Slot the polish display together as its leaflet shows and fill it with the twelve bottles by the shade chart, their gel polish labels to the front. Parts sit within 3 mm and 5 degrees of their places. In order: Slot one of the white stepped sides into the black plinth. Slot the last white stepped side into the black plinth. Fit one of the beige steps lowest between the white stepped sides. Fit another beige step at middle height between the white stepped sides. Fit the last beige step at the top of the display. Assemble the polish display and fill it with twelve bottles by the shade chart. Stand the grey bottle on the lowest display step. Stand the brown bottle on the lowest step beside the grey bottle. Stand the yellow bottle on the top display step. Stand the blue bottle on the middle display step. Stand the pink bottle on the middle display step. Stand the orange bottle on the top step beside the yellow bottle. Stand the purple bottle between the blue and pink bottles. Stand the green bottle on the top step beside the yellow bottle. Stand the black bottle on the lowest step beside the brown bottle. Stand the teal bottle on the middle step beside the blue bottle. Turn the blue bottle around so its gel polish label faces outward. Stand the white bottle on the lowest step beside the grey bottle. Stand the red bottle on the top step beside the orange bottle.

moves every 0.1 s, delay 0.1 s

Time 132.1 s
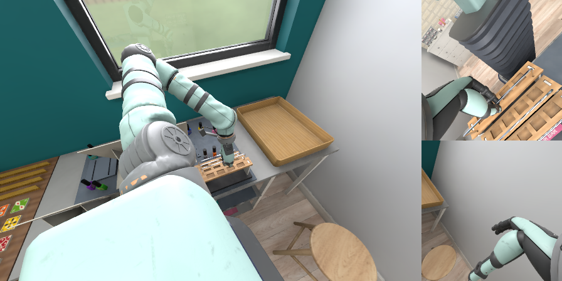C549 R627528248500600500586500551081t513490603i518589604m503590605e599508165 L507626329490596527465471589000t514467605i518454605m503454606e448537354 E560548

L500506499
L500505498
L500503498
hold
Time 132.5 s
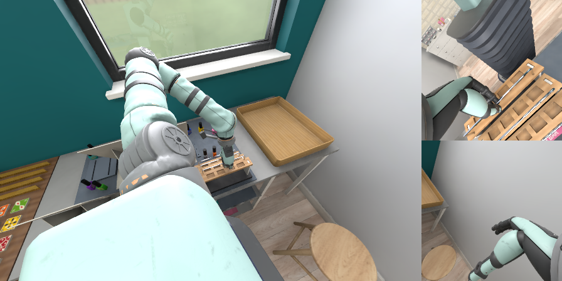C549 R627528248500600500586500551081t513490603i518589604m503590605e599508165 L507629328490596527466471589000t514467605i518454605m503454606e449539354 E560548

L499499499
L499499499
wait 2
Lt499505500i500495500m500495500
L500498498t499509500i500491500m500491500
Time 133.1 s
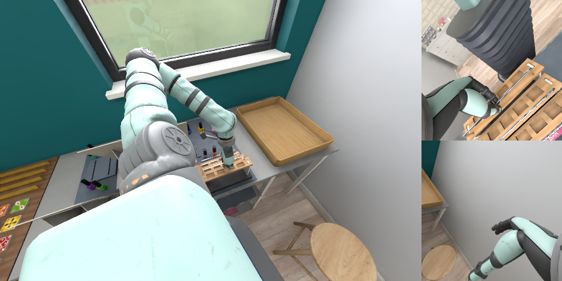C549 R627528248500600500586500551081t513490603i518589604m503590605e599508165 L507629328490596527466471589000t514467605i518454605m503454606e449539355 E560548

hold
hold
hold
hold
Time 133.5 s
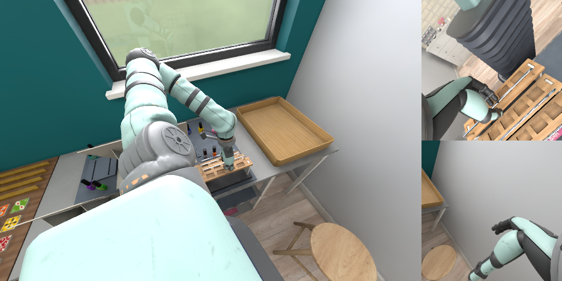C549 R627528248500600500586500551081t513490603i518589604m503590605e599508165 L507629328490596527466471589017t512476605i518446605m503446606e449539355 E560548

hold
hold
hold
L500488499t500503500i500497500m500497500
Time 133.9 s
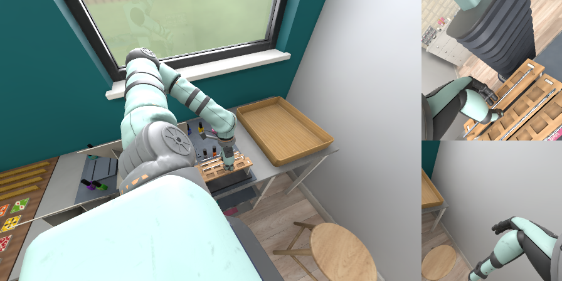C549 R627528248500600500586500551081t513490603i518589604m503590605e599508165 L507629328490596527466471589018t513476605i518445605m503445606e449539355 E560548

L498479502499501500500t500506500i500494500m500494500
L489478513496504501500
L481482524493506502500
L476495531491507502500
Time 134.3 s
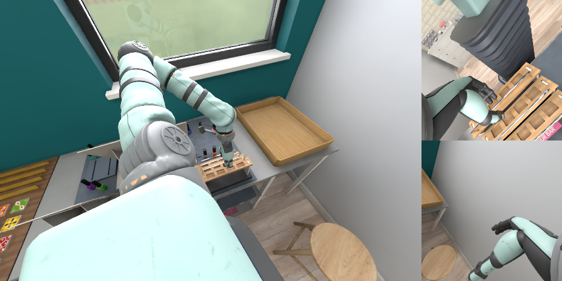C549 R627528248500600500586500551081t513490603i518589604m503590605e599508165 L505623331490596525468473591027t512480605i518441605m503441606e445534352 E560548

L473508535490509503500
L473515536490510504500
L474519535490510504500
L474523533491509504500
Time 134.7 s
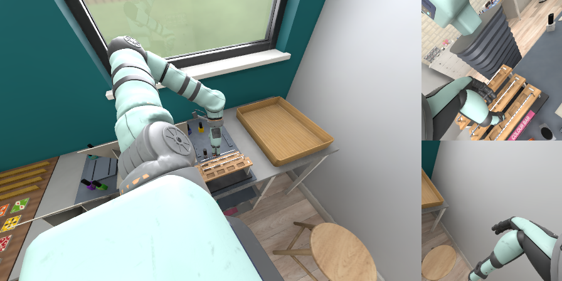C549 R627528248500600500586500551081t513490603i518589604m503590605e599508165 L493626347488599510483488598030t512482605i518440605m503439606e444534352 E560548

L477524530492509505500
L483523521495507504500
L490520511497505503500e512517506
L495512504
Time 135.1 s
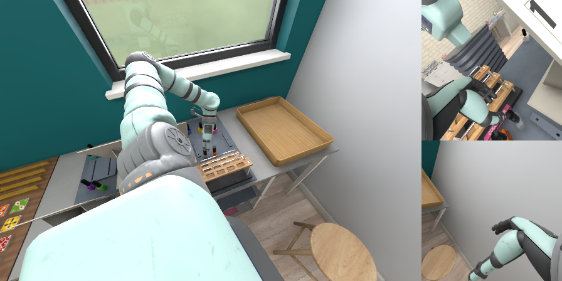C549 R627528248500600500586500551081t513490603i518589604m503590605e599508165 L485635357485599500494499600030t512482605i518440605m503439606e448542354 E560548

L498504501
hold
hold
hold
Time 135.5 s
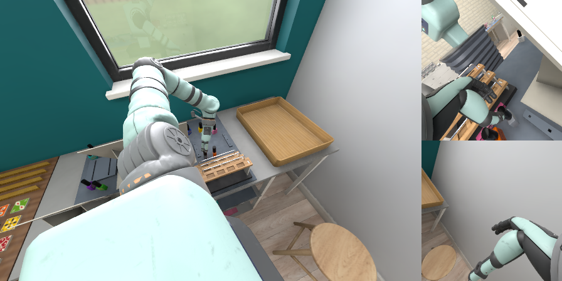C549 R627528248500600500586500551081t513490603i518589604m503590605e599508165 L483639359483599499496500600030t512482605i518440605m503439606e450545356 E560548

L500508499
L500517499501500500500
L500517499
L500513499
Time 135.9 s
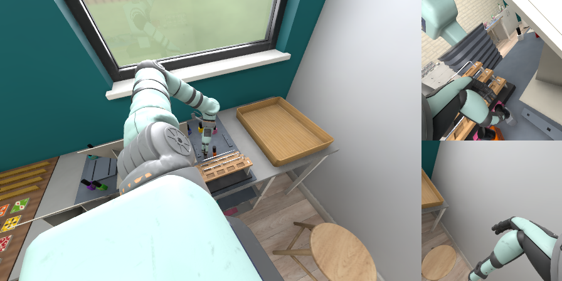C549 R627528248500600500586500551081t513490603i518589604m503590605e599508165 L483644359483598500496500600030t512482605i518440605m503439606e452549356 E560548

L500507499
L500502499
hold
hold
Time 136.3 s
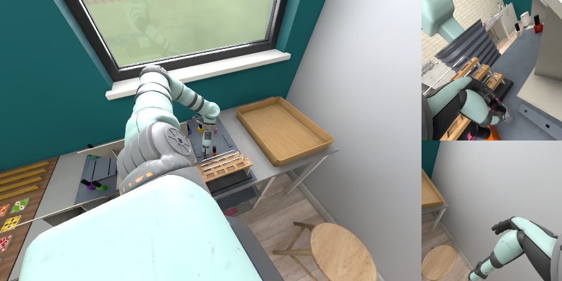C549 R627528248500600500586500551081t513490603i518589604m503590605e599508165 L484648359483598500496500600030t512482605i518440605m503439606e453551356 E560548

Lt501492500i500506500m500506500
Lt501491500i500510500m500511500
hold
Li500506500
Lt500497500i499504499m500503499
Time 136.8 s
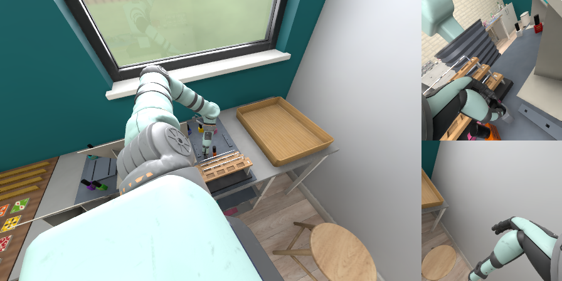C549 R627528248500600500586500551081t513490603i518589604m503590605e599508165 L484648359483598500496499600014t513475605i518448606m503448606e453551356 E560548

L499499499t500494499i499506499m501504498
Lt501492498i499507498m501505497
Lt501490497i500508498m501505497
Lt501488496i500508497
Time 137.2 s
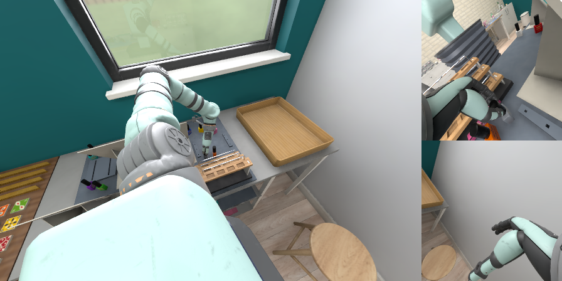C549 R627528248500600500586500551081t513490603i518589604m503590605e599508165 L483648359483598500496499600013t513475605i517449606m504450605e453551357 E560548

Lt500486496
hold
hold
L500486499500494500500
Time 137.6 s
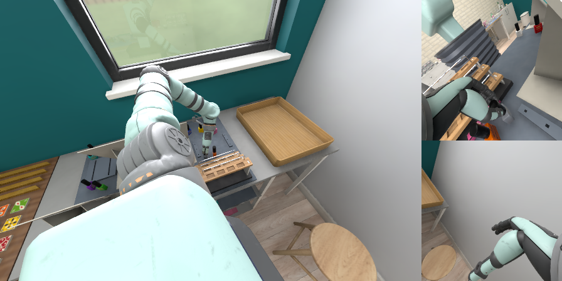C549 R627528248500600500586500551081t513490603i518589604m503590605e599508165 L483648359483598500496499600012t513475605i518450605m504450605e453551356 E560548

L500474500500487500500
L499468501500479500500
L499467501500473500500
L499474500500477500500
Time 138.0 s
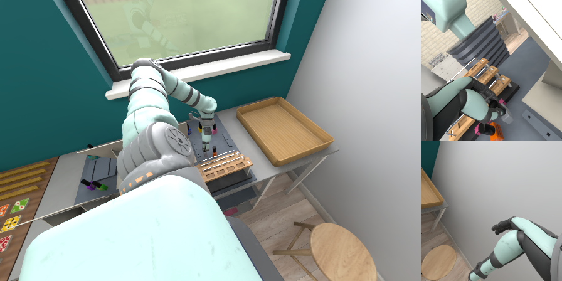C549 R627528248500600500586500551081t513490603i518589604m503590605e599508165 L483637360483598496472499596012t513474605i518450605m504449605e446541353 E560548

L500485499500485500500e488494494
L500489500499489500500e483505493
L500490500499489500500e483506493
L500489500500489500500e483503492
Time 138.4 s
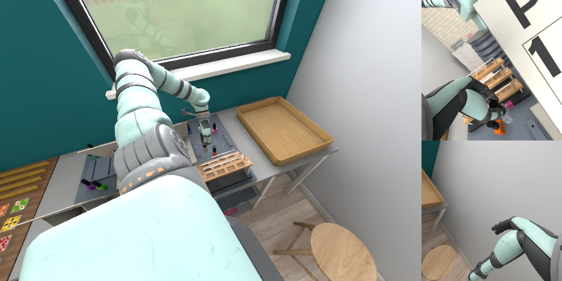C549 R627528248500600500586500551081t513490603i518589604m503590605e599507165 L483630360484598492450499587012t513474605i518450605m504449605e439539350 E560548

L500489500500490500500e486502493
L501486498500485500500e484499491
L505482497501479500500e481495488
L507481495500475500500e477499486
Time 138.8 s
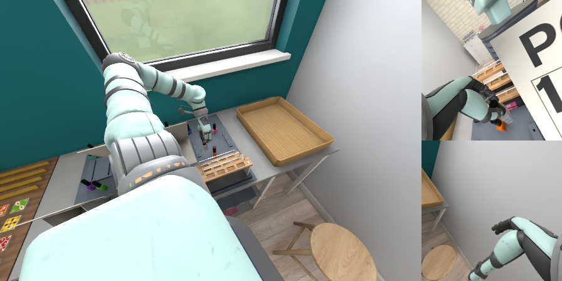C549 R627528248500600500586500551081t513490603i518589604m503590605e599508165 L484627360485598489436499577012t513474605i518450605m504449605e435539347 E560548

L512484492500471500500e469511482
L517487489500468500500e469516481
L520492487500467499500e474518482
L522497485500467499500e480517485
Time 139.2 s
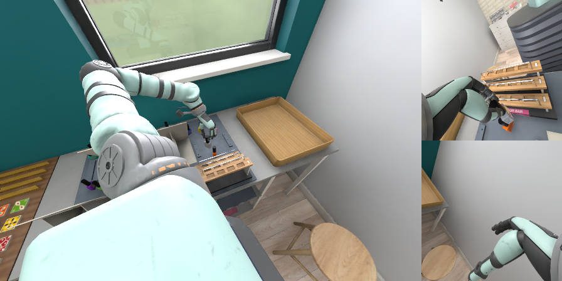C549 R627528248500600500586500551081t513490603i518589604m503590605e599508165 L490620357490598484409498542012t513474605i518450605m504449605e423542340 E560548

L524501483500467500500e486512489
L525505483501468500500e495505496
L524510483501469500500e503499503
L523513482500472499500e506507506
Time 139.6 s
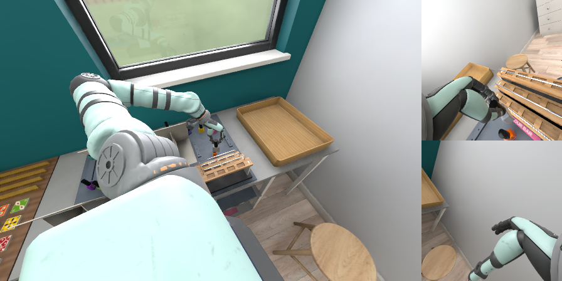C549 R628528248500600500586500551081t513490603i518589604m503590605e599508165 L500622351498598481400497493012t513474605i518450605m504449605e417546336 E560548

L516518487500482498500e504522504
L506523494e503525503
L500519498e502517502
L499508499500499500500e501509499
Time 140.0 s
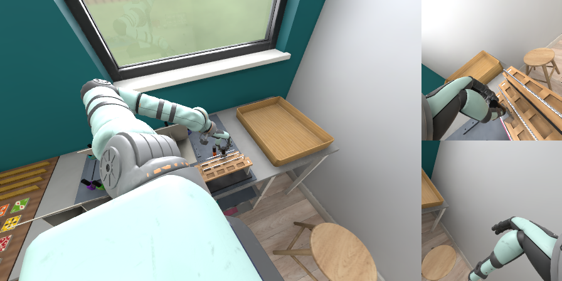C549 R627528248500600500586500551081t513490603i518589604m503590605e599508165 L507630346504598481406498466012t513474605i518450605m504449605e419553338 E560548

L499501499e500502500
hold
hold
hold
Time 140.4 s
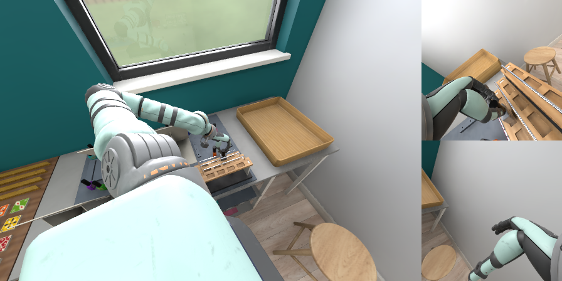C549 R627528248500600500586500551081t513490603i518589604m503590605e599508165 L507633346505598481406498465012t513474605i518450605m504449605e419555338 E560548

L499502499500498501500
L499505498500496502500
L499506498
L499506499
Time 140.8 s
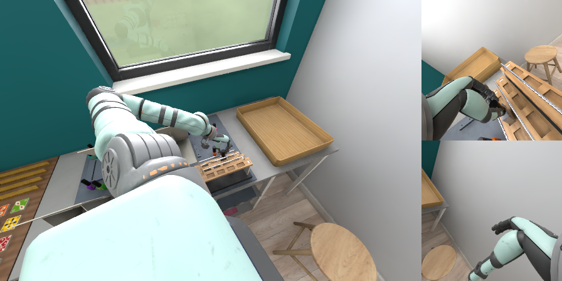C549 R627528248500600500586500551081t513490603i518589604m503590605e599508165 L507635346504598481408496462012t513474605i518450605m504449605e419558337 E560548

L500504499
L500502499
hold
L499499499
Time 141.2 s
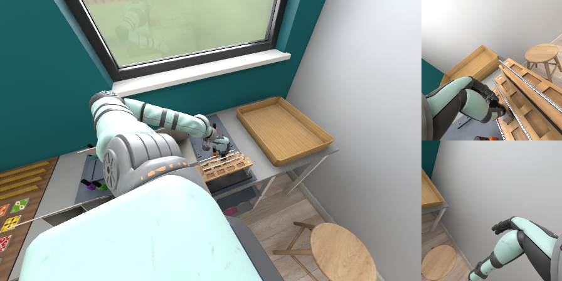C549 R627528248500600500586500551081t513490603i518589604m503590605e599508165 L507637346504598481408496462012t513474605i518450605m504449605e419560337 E560548

L499499499
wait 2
Lt499499500i499500500m499500500
Lt499500500i500501500m500501500
Lt500501500i500499500m500499500
Lt500501500i500499500m501498500
Lt500502500i500498500m500497500
L500498499t500503500i500497500m500497500
Lt500504500i500493500m500495500
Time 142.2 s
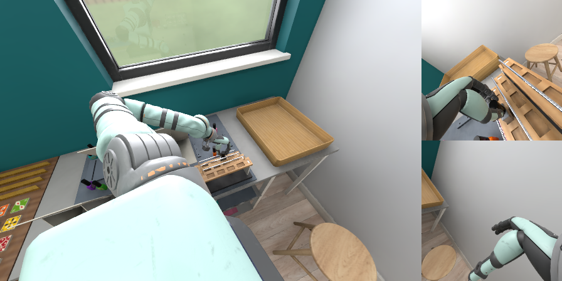C549 R627528248500600500586500551081t513490603i518589604m503590605e599508165 L507637346503598481408496462017t513477605i518447606m504446605e419560337 E560548

Lt500502500i500495500
Lt500501499m500498500
L499497499m499499500
L498488500500499500500t500503499i500497499m499497500
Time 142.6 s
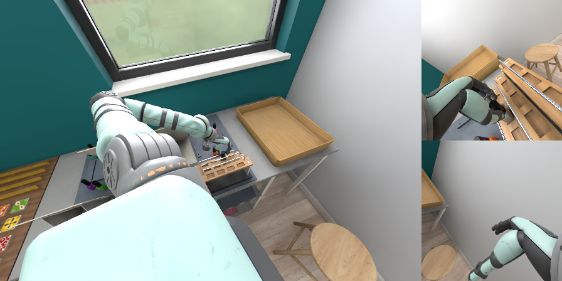C549 R627528248500600500586500551081t513490603i518589604m503590605e599508165 L507637346504598481408496462025t512479605i518442606m504442605e419560337 E560548

L497478504501498500500
L492475517501494500500t500502500
L486476532501490500500
L482480541502487501500e491488492
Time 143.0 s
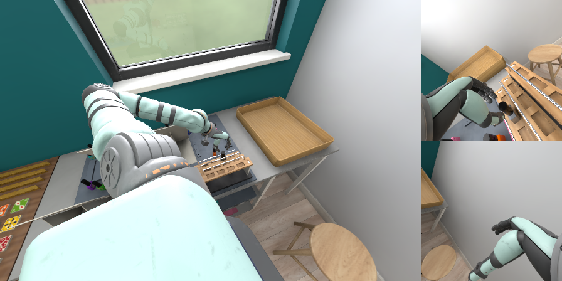C549 R627528248500600500586500551081t513490603i518589604m503590605e599508165 L505629350504598482410496457030t512482604i518440605m503440605e418552337 E560548

L480484545503485501500e488507488
L477488545503483501500e489509489
L475490544503482501500e491512490
L471492542503481502500e492516490
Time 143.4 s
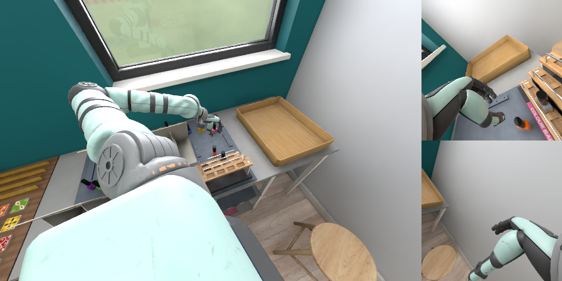C549 R627528248500600500586500551081t513490603i518589604m503590605e599508165 L497623369507599486421497439030t512482604i518439605m503440605e413551332 E560548

L467496539503480502500
L463499535503479502500
L459502531503479503500
L456506526503480503500
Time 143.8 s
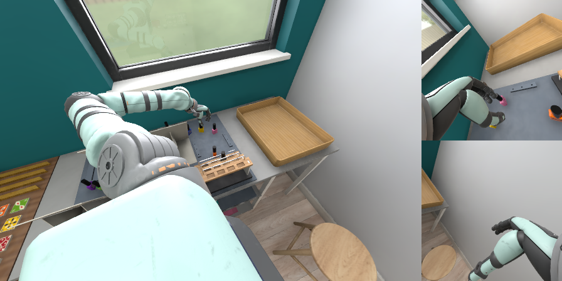C549 R627528248500600500586500551081t513490603i518589604m503590605e599508165 L481621389507599492446497416030t512482604i518439605m503440605e409556327 E560548

L454508523503480503500
L452509520503480503500
L452510518502480503500
L452511517502481503500
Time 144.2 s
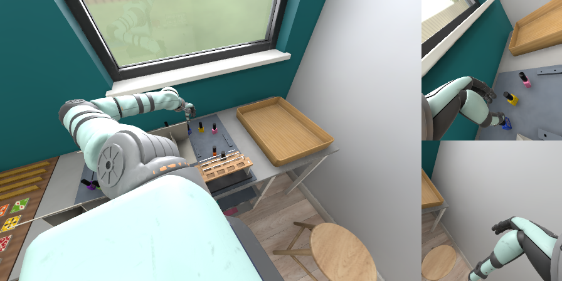C549 R628528248500600500586500551081t513490603i518589604m503590605e599508165 L463625398505600497469499405030t512482604i518439605m503440605e407559324 E560548

L452511517502482503500
L452510518501483503500
L453511518501485502500
L453512518501488502500
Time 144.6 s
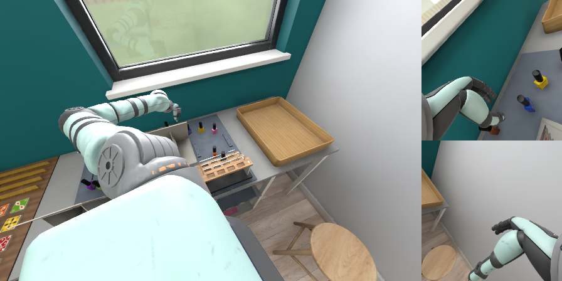C549 R628528248500600500586500551081t513490603i518589604m503590605e599508165 L440631407502600499499499400030t512482604i518439605m503440605e407563321 E560548

L455513516501491502500
L464513513
L475512509
L486507504
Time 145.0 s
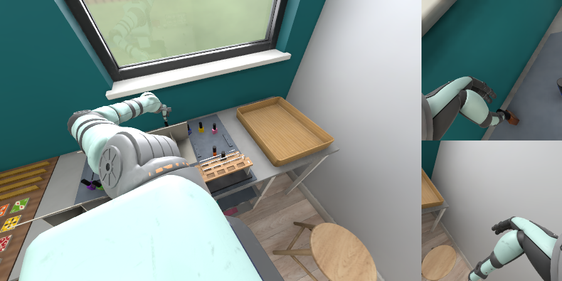C549 R628528248500600500586500551081t513490603i518589604m503590605e599508165 L424636413501600500509500400030t512482604i518439605m503440605e408566323 E560548

L494503501500499501500
hold
hold
hold
